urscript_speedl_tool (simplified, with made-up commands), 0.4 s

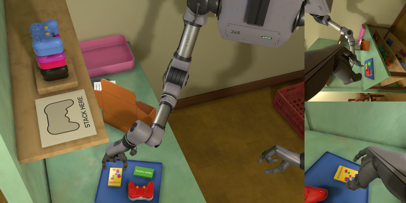R -154 1309 867, -3 97 -25, -99 2 16, 45, tips 15 5 125, 24 87 126, 5 43 74, -11 40 66, -27 37 60. L 421 1122 750, -72 67 -15, 43 27 -86, 17, tips 15 -24 124, 22 -68 126, 5 -43 74, -11 -40 66, -27 -37 60. Base. Camera 1382, 0 72 69, 100 -1 0

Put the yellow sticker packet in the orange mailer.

right: speedl(in_tool([-0.006, 0.001, 0.081, 0.02, -0.01, 0.01]), a=5)
right: rq_move(136)
right: set_thumb([0.000, 0.000, 0.000])
right: set_index([0.000, 0.000, 0.000])
right: set_middle([0.000, 0.000, 0.000])
right: set_ring([0.000, 0.000, 0.000])
right: set_little([0.000, 0.000, 0.000])
left: speedl(in_tool([0.000, 0.000, 0.000, 0.00, 0.00, 0.00]), a=5)
left: rq_move(211)
left: set_thumb([0.000, 0.000, 0.000])
left: set_index([0.000, 0.000, 0.000])
left: set_middle([0.000, 0.000, 0.000])
left: set_ring([0.000, 0.000, 0.000])
left: set_little([0.000, 0.000, 0.000])
set_base([0.000, 0.000, 0.000])
